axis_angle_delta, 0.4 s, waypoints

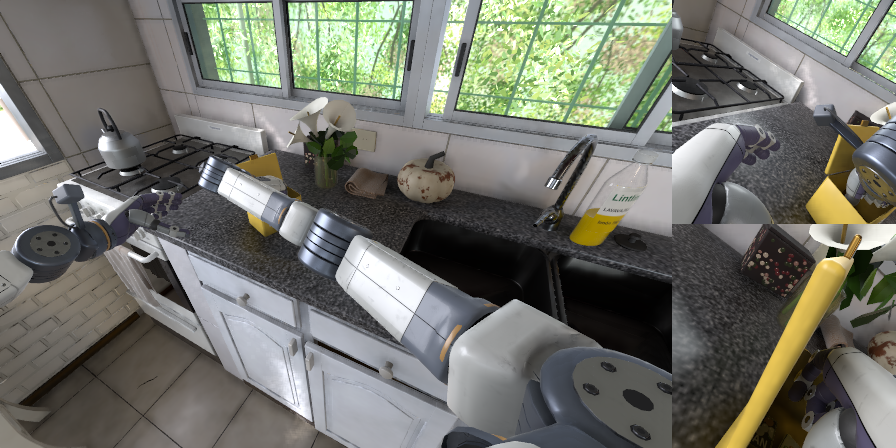R 775 -262 37, 8 -21 -97, 35 -91 23, 28, tips 16 17 107, 16 76 108, 6 44 67, -10 42 59, -22 40 53. L 719 -33 134, -2 -91 -42, -99 7 -10, 96, tips 15 18 120, 21 -111 121, 4 -112 122, -12 -113 118, -28 -110 98. Base. Camera 123 -47 484, 67 -43 -61, -55 -84 0

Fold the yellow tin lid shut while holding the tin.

right position: 0.0 0.0 6.8; gripper: 2.8; thumb: 0.0 0.0 0.0; index: -0.1 0.0 0.0; middle: 0.0 0.0 0.7; ring: 0.0 -0.2 0.7; little: 0.1 -0.1 0.5
left position: 1.6 -6.9 -3.5; rotation: -0.24 0.45 0.86 6.4; index: 0.0 0.0 0.0; middle: 0.0 -0.1 0.0; ring: 0.0 0.0 0.0; little: 0.0 0.0 0.0
base: 0.0 0.0 0.0
